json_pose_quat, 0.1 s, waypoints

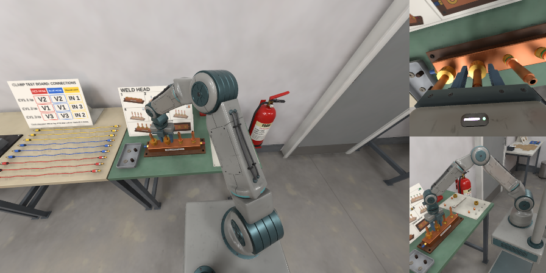R 495 340 75, 1 -1 -100, -10 -99 1, 46. Base. Head -2 50. Camera 1 147 678, 65 -3 -76, -4 -100 0
{"arm": {"position": [0.495, 0.340, 0.075], "rotation": [0.003, 0.999, -0.052, 0.003], "gripper": 0.046}, "base": [0.000, 0.000, 0.000], "head": [-0.042, 0.866]}

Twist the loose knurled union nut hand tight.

{"arm": {"position": [0.496, 0.340, 0.076], "rotation": [0.002, 0.984, 0.179, 0.004]}, "base": [0.000, 0.000, -0.001], "head": [-0.041, 0.866]}
